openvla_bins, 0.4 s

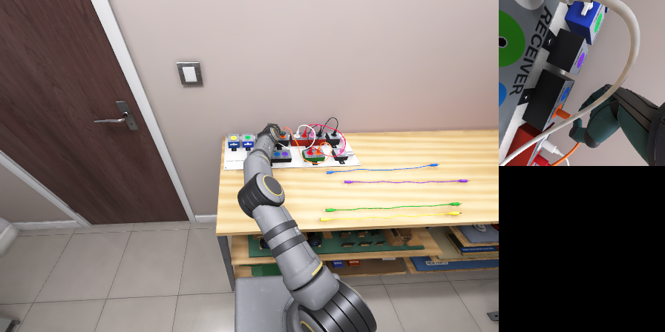R 147 -163 918, 75 -4 66, -54 -60 58, 5, tips 14 25 91, 15 48 93, 5 38 53. Base. Camera 644, 0 -68 -73

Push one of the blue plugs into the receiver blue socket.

158 132 78 106 95 175 83 127 119 128 126 141 127 128 127 135 128 128 128
